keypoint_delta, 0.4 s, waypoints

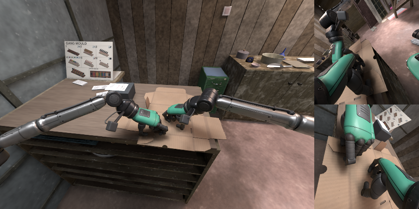R 69 415 359, -1 100 1, -74 -1 67, 17, tips 14 24 104, 17 70 105, 6 43 74, -10 40 65, -21 39 59. L -19 404 294, 13 99 0, -99 13 3, 28, tips 16 -17 106, 16 -77 108, 6 -43 74, -10 -40 66, -21 -39 60. Base. Head 6 32. Camera 422, -1 63 78, 100 1 0

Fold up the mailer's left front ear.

R502517501502500494496501500t503498502i499501503m500500500l500500500 L479465509496501500505500500t500502500i500500500m500500500r500500500l500500500 E500500
